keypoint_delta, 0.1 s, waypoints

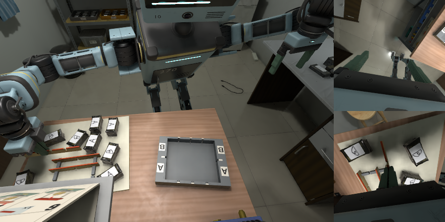R -427 519 267, 0 100 0, -15 0 99, 2. L 431 347 507, 0 100 0, -96 0 -29, 110. Base. Camera 595, 0 76 65, 100 0 0

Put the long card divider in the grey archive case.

R586481499501500503502500494 L500500500 B500501500
